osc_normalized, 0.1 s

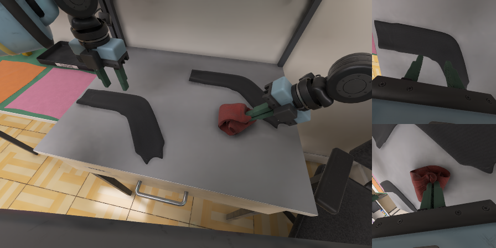R 516 -157 161, 19 54 -82, -26 -78 -58, 3. L 558 236 213, -1 0 -100, -16 -99 0, 47. Base. Head 5 55. Camera 230 6 506, 57 5 -82, 8 -100 0

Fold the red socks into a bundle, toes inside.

[0.001, -0.009, -0.021, -0.002, 0.013, 0.001, 1.00, 0.000, 0.000, 0.000, 0.000, 0.000, 0.000, 0.14, 0.000, 0.000, 0.000, 0.000, 0.000]
